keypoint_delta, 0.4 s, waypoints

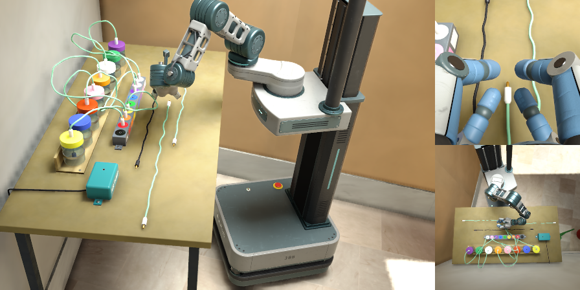R -126 947 1582, 3 60 80, 69 56 -45, 30, tips 0 -24 158, 25 0 157, 0 25 158, -25 0 157. Base. Camera 1049, 4 61 79, 100 -6 0

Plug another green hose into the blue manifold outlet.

R502578510495499502502504498t500500500i500500501m500500500r500500500 B500500500
